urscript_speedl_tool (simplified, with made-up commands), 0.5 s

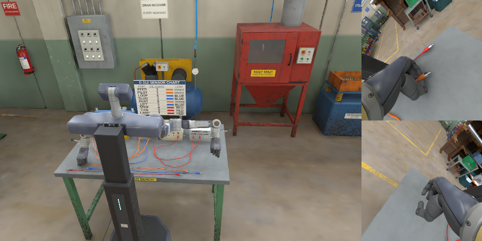R 240 1155 1428, 2 100 0, -9 0 -100, 9, tips 17 30 106, 18 64 108, 6 44 74, -10 41 66, -21 39 59. L -805 1237 1461, -3 100 0, 11 0 99, 3, tips 18 -33 106, 18 -60 107, 7 -43 74, -10 -40 66, -22 -39 60. Base. Camera 1232, -2 51 86, 100 3 0

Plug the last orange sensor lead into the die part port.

right: speedl(in_tool([0.000, 0.000, 0.000, 0.00, 0.00, 0.00]), a=5)
right: rq_move(231)
right: set_thumb([0.000, 0.000, 0.000])
right: set_index([0.000, 0.000, 0.000])
right: set_middle([0.000, 0.000, 0.000])
right: set_ring([0.000, 0.000, 0.000])
right: set_little([0.000, 0.000, 0.000])
left: speedl(in_tool([0.000, 0.000, 0.000, 0.00, 0.00, 0.00]), a=5)
left: rq_move(255)
left: set_thumb([0.004, -0.034, -0.021])
left: set_index([0.007, 0.032, -0.019])
left: set_middle([0.000, 0.000, -0.006])
left: set_ring([0.000, 0.000, -0.006])
left: set_little([0.003, 0.000, -0.006])
set_base([0.000, 0.000, 0.000])
